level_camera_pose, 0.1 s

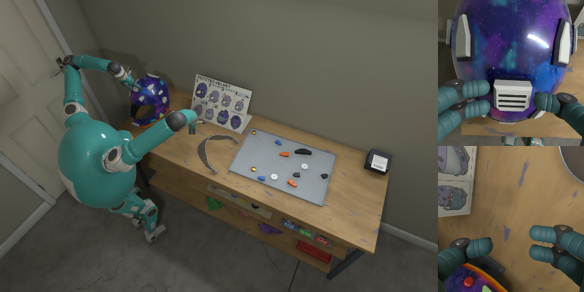R -231 1279 1180, -13 87 49, -8 48 -87, 36, tips 0 -27 130, 12 26 131, -12 26 131. L -578 1093 1339, 20 92 34, 88 -2 -48, 43, tips 0 31 128, 12 -29 130, -12 -29 130. Base. Camera 2211, -4 79 62, 100 5 0
R442820545487587549492548413036t500500500i500500500m500500500 L355773585520592534588498452043t500500500i500500500m500500500 B500500500

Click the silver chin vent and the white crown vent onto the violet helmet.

R442820545487587548492548413036 L355771583519592535588499453043i500499501m500499500
